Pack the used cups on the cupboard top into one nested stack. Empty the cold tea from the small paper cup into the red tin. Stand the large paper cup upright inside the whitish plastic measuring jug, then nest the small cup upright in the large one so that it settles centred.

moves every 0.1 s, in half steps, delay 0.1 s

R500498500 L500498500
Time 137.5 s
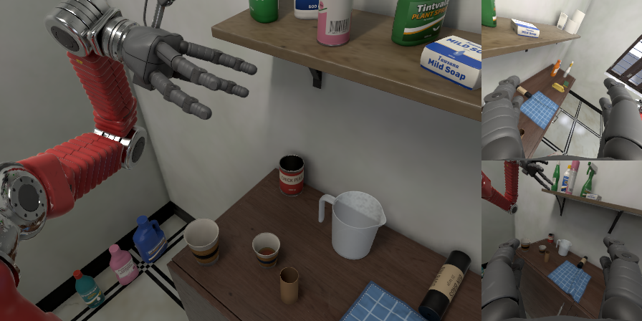C542 R503606244517507598596474486126t518426647i518574647m482574647r482426647e442665181 L491565358587529459471462412126t518574647i518426647m482426647r482574647e423623408

L504506504t500496500i500504500m500504500r500496500
L509518510t500493500i500508500m500508500r500492500
L519538521t500490500i500510500m500510500r500490500
L528562528t500490500i500510500m500510500r500490500
L530584527t500491500i500510500m500510500r500490500
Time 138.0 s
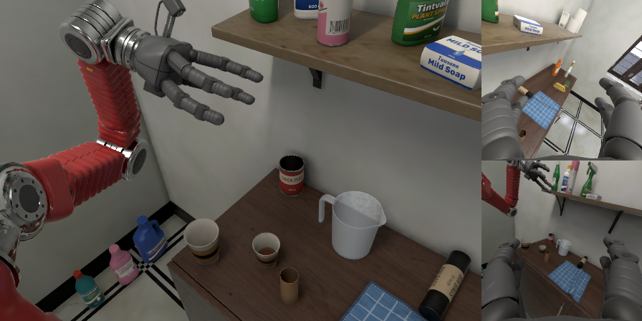C542 R503606244517507598596474486126t518426647i518574647m482574647r482426647e442665181 L494571361587529459471462412114t518565647i518435647m482435647r482565647e423629405

L526598522t500493500i500510500m500510500r500489500
L519606515501498501500t500495500i500504500m500504500r500496500
L511610509504496504500t500495500i500504500m500504500r500496500
L504608507507494507500t500499500i500501500m500501500
L501612510508492512500t500494501i500518500m500518500r500482500
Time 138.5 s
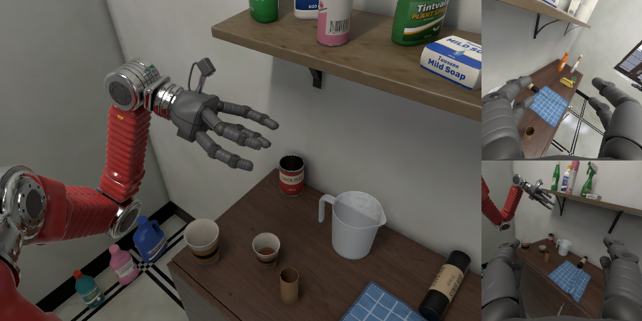C542 R503606244517507598596474486126t518426647i518574647m482574647r482426647e442665181 L500599366587531461473463411093t518554647i518445647m482445647r482554647e415653386

L499608511508490515500t500502500i500501500m500501500r500499500
L498608513509488516500t500499500i500500499m500500499r500501500
L494608514513486518500t500497500i500503500m500503500r500497500
L491608517515486519500t500497500i500498500m500498500r500502500
L489610518513486520500i500498500m500498500e449512447
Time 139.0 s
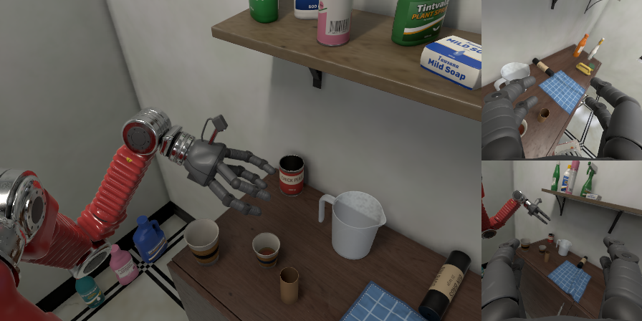C542 R503606244517507598596474486126t518426647i518574647m482574647r482426647e442665181 L499630369585546474487469406083t518551647i518453647m482453647r482547647e399663369

L489606521513484520500e457510450
L487606525515484522500t500500499r500502499e460506456
L486604526516484523500e466504463
L486602529517482525500
L486602535517480525500
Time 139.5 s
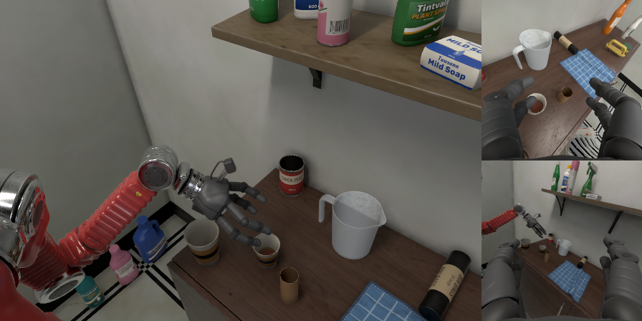C542 R503606244517507598596474486126t518426647i518574647m482574647r482426647e442665181 L496659376577564492506481402085t518551646i518449647m482449647r482551647e387665356

L487596536517480525500e491504476
L488582538516482523500e501506480
L491562532513486518500e505506487
L493540522509490513500
L497520511505494509500
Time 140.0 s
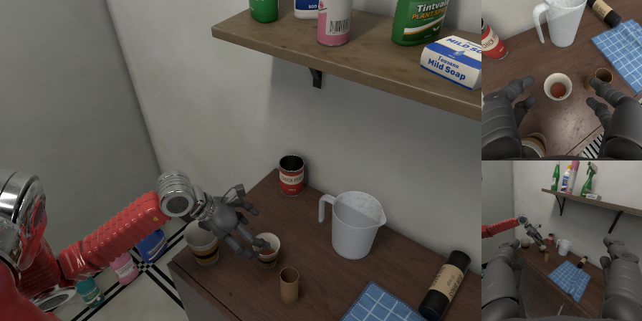C542 R503606244517507598596474486126t518426647i518574647m482574647r482426647e442665181 L493682386563577513523498403086t518551646i518449647m482449647r482551646e385666351

hold
L500498500
L500498500
Lt500499500r500499500
L503508500t500497500i500503500m500503500r500497500
L507522502t500491500i500512500m500512500r500487500
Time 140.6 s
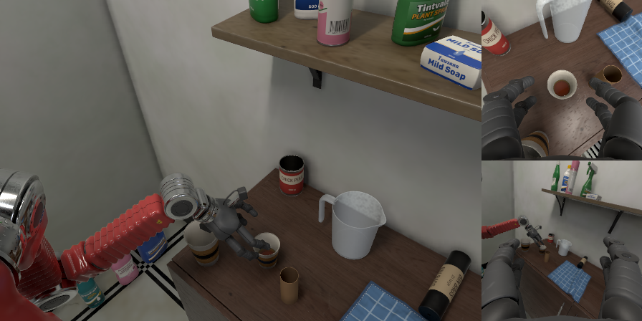C542 R503606244517507598596474486126t518426647i518574647m482574647r482426647e442665181 L493684387560578515524500403085t518550646i518449647m482449647r482550646e385666351

L511538503t500499500i500501500m500501500r500498500
L514550504t500497500i500506500m500506500r500493500e506506483
L517554504t500503500i500497500m500497500r500504500e508506482
L517556504e509506486
L514550504i500497500m500497500e508504490
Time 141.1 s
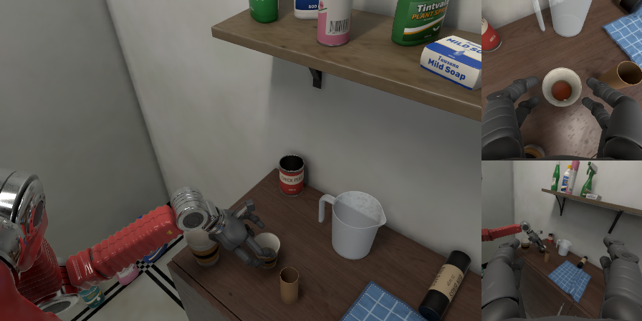C542 R503606244517507598596474486126t518426647i518574647m482574647r482426647e442665181 L497696387560578515524500403075t518546646i518455647m482455647r482544646e387667348

L511544503e506504492
L510526502500500497500e506504495
Le503502497
hold
hold
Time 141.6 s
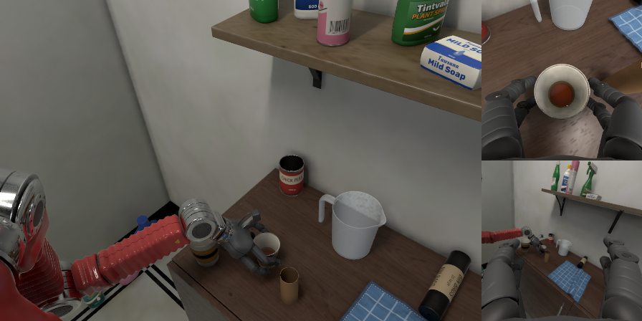C542 R503606244517507598596474486126t518426647i518574647m482574647r482426647e442665181 L499704388561578515524500403079t518548646i518453647m482453647r482547646e388668347

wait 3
L497496500
hold
L499496501
hold
hold
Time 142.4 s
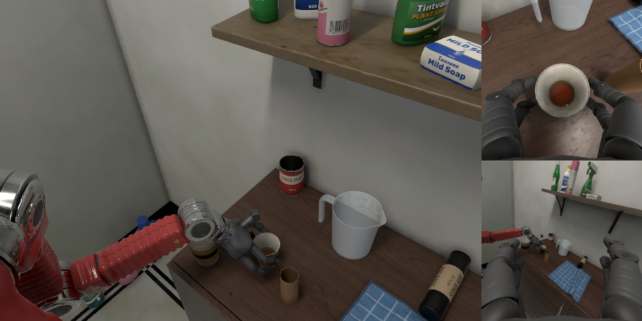C542 R503606244517507598596474486126t518426647i518574647m482574647r482426647e442665181 L499704388561578515524500403079t518548646i518453647m482453647r482547646e388668347

Lt500497500i500502500m500502500r500498500
Lt500494500i500505500m500505500r500495500
hold
Lt500495500i500505500m500505500r500495500
Lt500495500i500505500m500505500r500495500
Lt500495500i500505500m500505500r500495500
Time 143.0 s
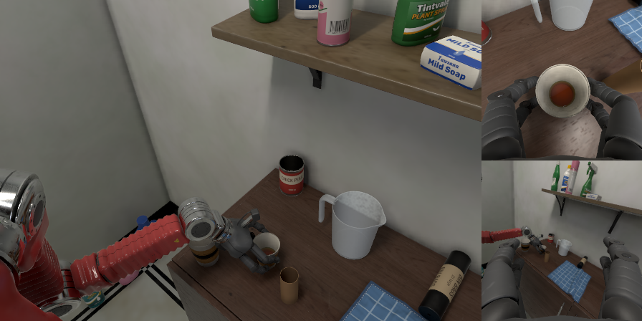C542 R503606244517507598596474486126t518426647i518574647m482574647r482426647e442665181 L499704388561578515524500403067t518541646i518458647m482458647r482542646e388668347

Lt500495500i500505500m500505500r500495500
Lt500495500i500505500m500505500r500495500
Lt500495500i500505500m500505500r500495500
Lt500500501i500505500m500505500r500495500
Lt500501500i500500499m500505500r500495500
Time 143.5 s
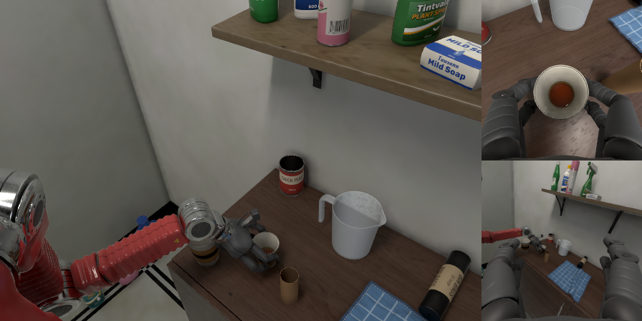C542 R503606244517507598596474486126t518426647i518574647m482574647r482426647e442665181 L499704388561578515524500403054t518534647i518464647m482465647r482535646e388668347

Li500499500m500505500r500495500
Lt500497500i500503500m500502500r500498500
Lt500493499i500509499m500507499r500493499
Lt500494499m500507498
Lm500508498
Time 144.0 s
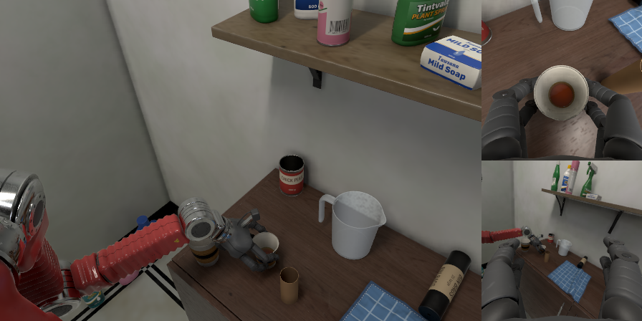C542 R503606244517507598596474486126t518426647i518574647m482574647r482426647e442665181 L499704388561578515524500403052t518534647i518466647m482468647r482532647e388668347

hold
hold
L501484504r500493499
L506468513
L517456531499500501500
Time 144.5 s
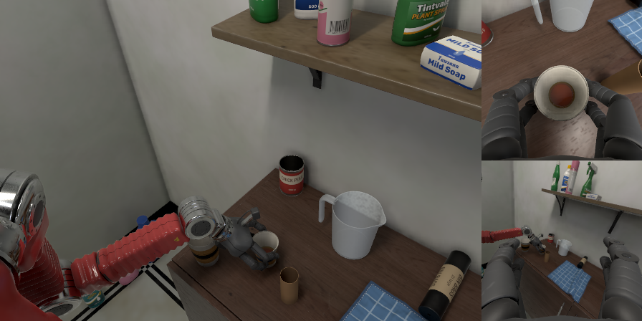C542 R503606244517507598596474486126t518426647i518574647m482574647r482426647e442665181 L499702389561578515524500403052t518533646i518466647m482468647r482532647e388668347

L526452549496498501500e542498549
L532454565491494502500e555496555
L535460571486490502500e565494557
L536468573481486503500e571490557
L537472574477482505500e577484555
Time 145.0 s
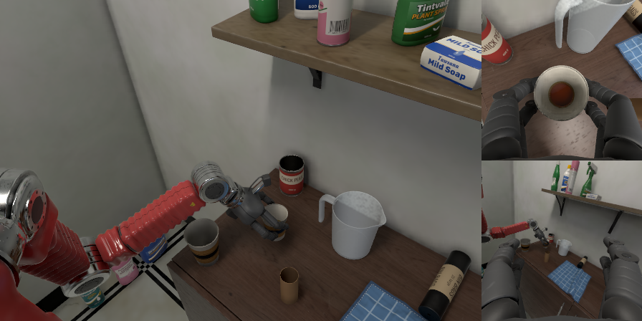C542 R503606244517507598596474485126t518426647i518574647m482574647r482426647e442665181 L507691404559580512529492405052t518533646i518466647m482468647r482532647e400667360

L537474577471478504500e582478555
L539476578467476505500e585472555
L539476578463474507500e589464557
L536474575463472507500e588454555
L533474570463472507500e581450551
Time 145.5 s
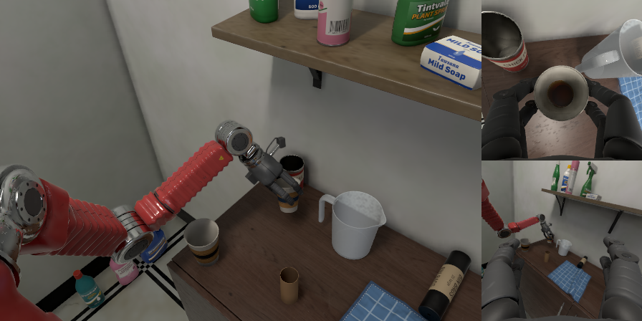C542 R503606244517507598596474485126t518426647i518574647m482574647r482426647e442665181 L518686423553585499549468419052t518533646i518466647m482468647r482532647e422660374

R497498500 L528476558467476505500e570450544
L519482542474482504500e551460532
L511486527484488503500
L505492512493494501500
hold
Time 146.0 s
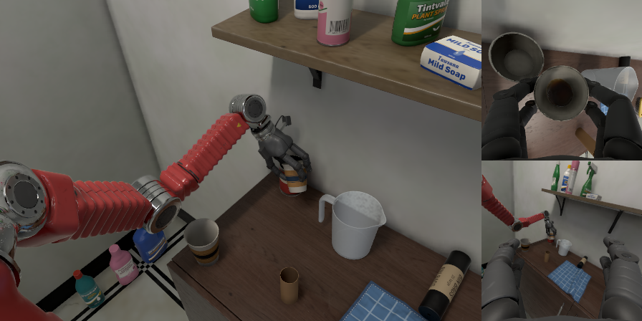C542 R503606244517507598596474485126t518426647i518574647m482574647r482426647e442665181 L524681435550586487564454438051t518533646i518466647m482468647r482532647e439649385

L499498501500498500500
hold
hold
hold
L501494504496494501500
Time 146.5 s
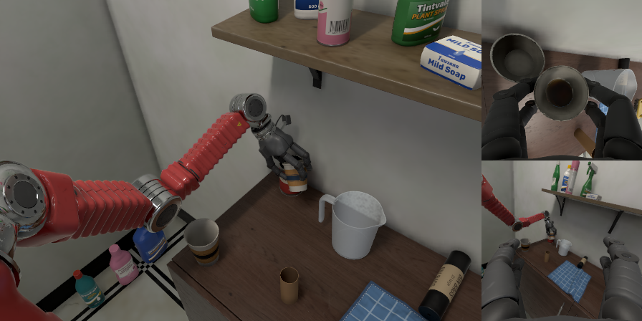C542 R503606244517507598596474486126t518426647i518574647m482574647r482426647e442665181 L524681435550586487564454439051t518533646i518466647m482468647r482532647e439648385

L502492509490484504500
L505492514483474508500e510480518
L505492517477468507500e512474522
L506490519477468507500e519476515
L508492515477470505500
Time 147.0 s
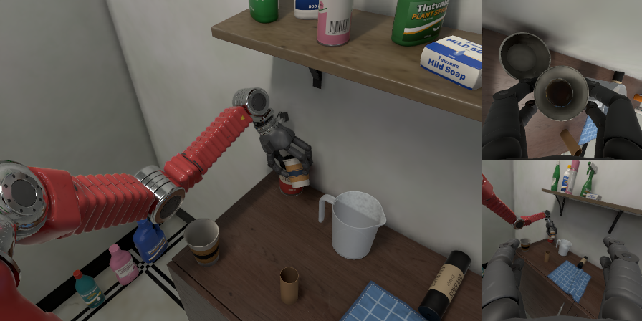C542 R503606244517507598596474486126t518426647i518574647m482574647r482426647e442665181 L525680439548586485577450460051t518533646i518466647m482468647r482532647e441645388

L507494507481474503500
L504492507483478502500
L503494506483480502500
L504494507482480501500
L504494507483482499500
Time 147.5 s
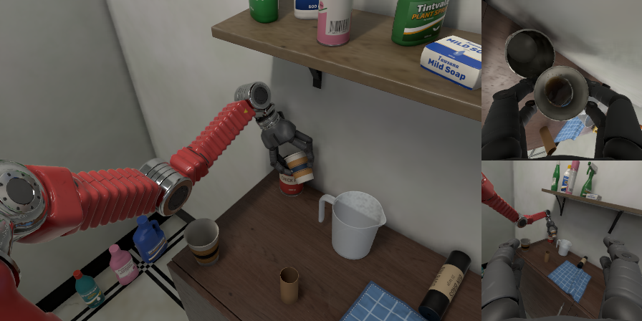C542 R503606244517507598596474486126t518426647i518574647m482574647r482426647e442666181 L527679441549585481584448487051t518533646i518466647m482468647r482532647e446641389

L503494506483484499500
L501494504482484498500
L501494504480484496500
L501494504481486493500
L500494506481488491500
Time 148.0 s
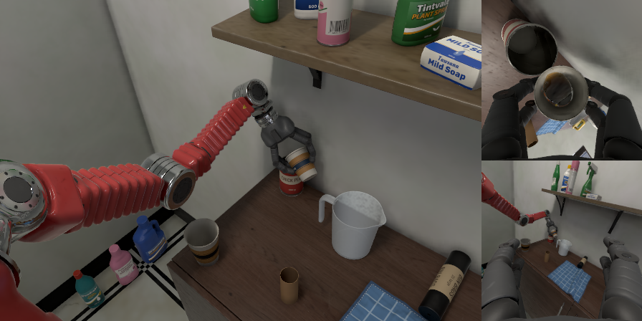C542 R503606244517507598596474486126t518426647i518574647m482574647r482426647e442666181 L528678442554580474584446509051t518533646i518466647m482468647r482532647e448638391

L497496506479490489500
L496494504481492491500
L496494504482494489500
L496494504482494489500
L496496504482494489500
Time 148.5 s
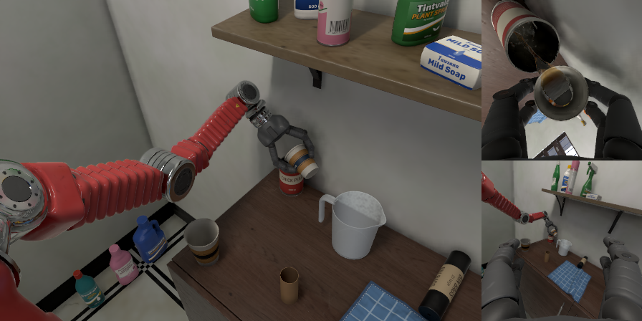C542 R503606244517507598596474486126t518426647i518574647m482574647r482426647e442666181 L528677443564569465577442526051t518533646i518466647m482468647r482532647e449635393

L494498505482492489500
L494498505481490488500
L494496505481490488500
L495496507481488485500
L494498508480486483500
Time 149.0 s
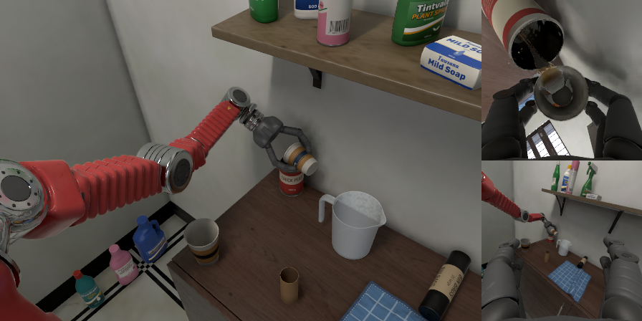C542 R503606244517507598596474486126t518426647i518574647m482574647r482426647e442666181 L527677444573555460568440542051t518533646i518466647m482468647r482532647e448632395

L493500507478484482500
L493500507480484483500
L494500505481486485500
L494498505485488487500
L496498504492494491500
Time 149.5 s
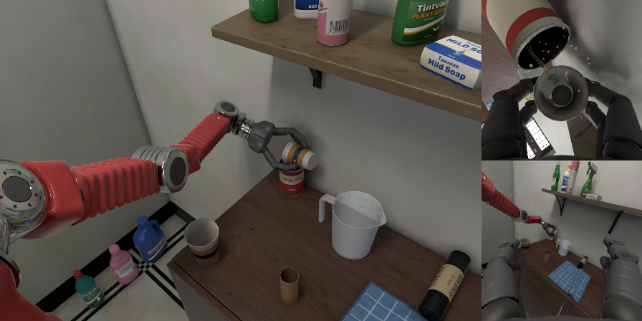C542 R503606244517507598596474486126t518426647i518574647m482574647r482426647e442666181 L526676446585536462552441562051t518533646i518466647m482468647r482532647e445634396

hold
L499496501500500500500
L499498499
hold
hold
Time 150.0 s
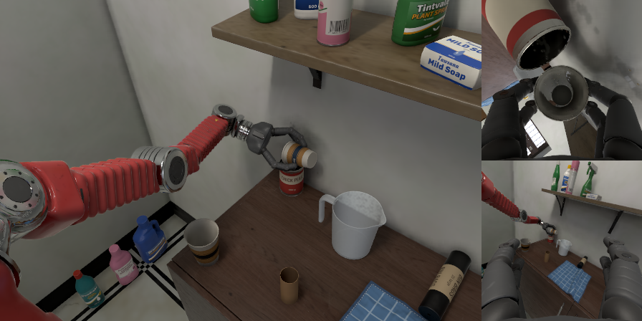C542 R503606244517507598596474486126t518426647i518574647m482574647r482426647e442665181 L526676447587533463550441564051t518533646i518466647m482468647r482532647e445634396

hold
hold
hold
hold
hold
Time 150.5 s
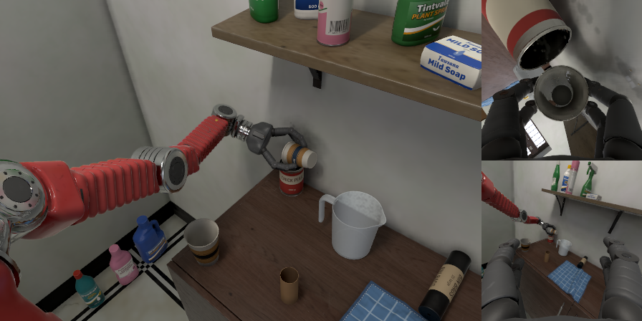C542 R503606244517507598596474486126t518426647i518574647m482574647r482426647e442666181 L526677447587533463550441564051t518533646i518466647m482468647r482532647e445634396

hold
hold
hold
L497494497508504500500e509502495
L496490493520510501500
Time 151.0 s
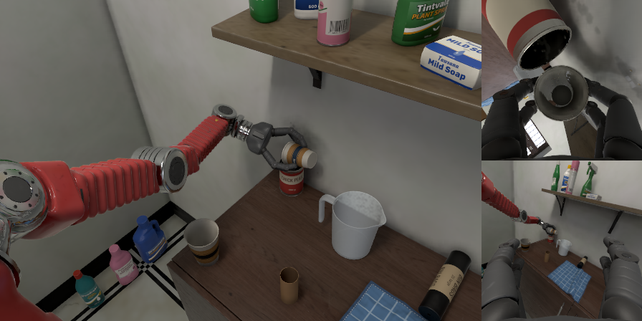C542 R503606244517507598596474486126t518426647i518574647m482574647r482426647e442666181 L526677447587533463550441563051t518533646i518466647m482468647r482532647e445634396

L494488487534518502500
L488490481545526502500
L484494477552530501500
L483498475557530503500
L483502472557532503500e480540469
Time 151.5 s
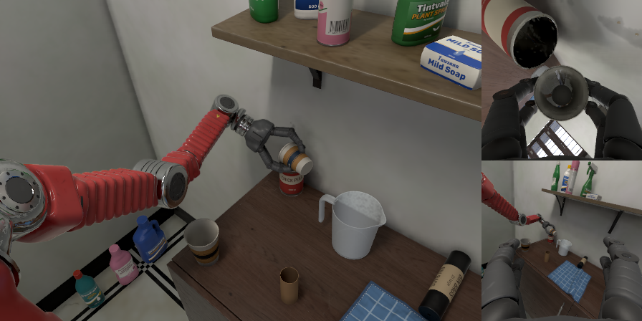C542 R503606244517507598596474486126t518426647i518574647m482574647r482426647e442665182 L523675442579548461560424526051t518533646i518466647m482468647r482532647e444640391

L483504472558532501500e479540471
L483508472558532501500e472538472
L482510471558532501500e465538473
L482510471557532503500e462536473
L482514468557532503500e456536472
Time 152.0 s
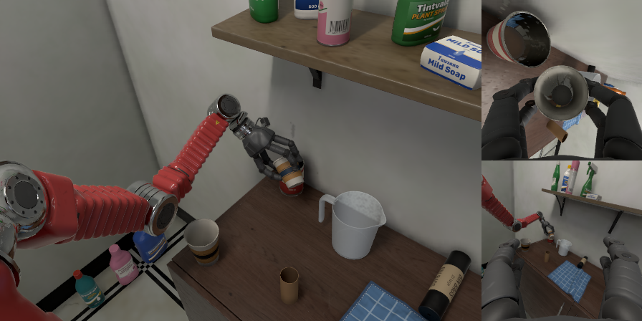C542 R503606244517507598596474486126t518426647i518574647m482574647r482426647e442665181 L518678435567568472560427466051t518533646i518466647m482468647r482532647e437650383

L482518468557532503500e449534471
L482520468558530501500e445532469
L479522465558530501500e439532466
L478526464555532501500e435530464
L475532461555532501500e430528461
